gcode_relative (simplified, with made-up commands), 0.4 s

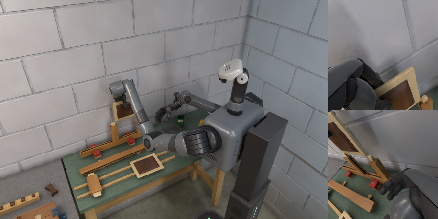R 554 -26 185, -29 81 -51, 93 11 -35, 62, tips 17 7 124, 27 86 124, 6 86 125, -16 86 121. L 709 139 305, -10 -20 -97, -94 34 2, 6, tips 17 -34 124, 24 -57 126, 6 -56 124, -13 -55 120. Base. Camera -375 874 1180, 58 -58 -58, -71 -71 0

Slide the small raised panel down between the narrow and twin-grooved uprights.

T1 G91 G1 X0.0 Y0.0 Z0.0 A0.0 B0.0 C0.0 S62.0
T2 G91 G1 X0.2 Y-0.3 Z-14.8 A-0.7 B0.2 C-0.1 S0.0
